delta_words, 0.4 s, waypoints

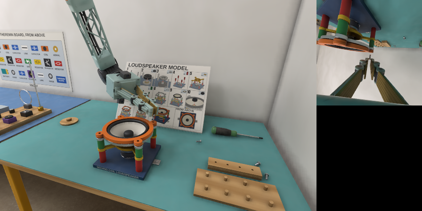R -21 218 538, 60 19 -78, 79 0 61, 9. Camera 375, 1 36 93, 100 -2 0

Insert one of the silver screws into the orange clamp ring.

R down 4 near 1 tipaway 0 close 9
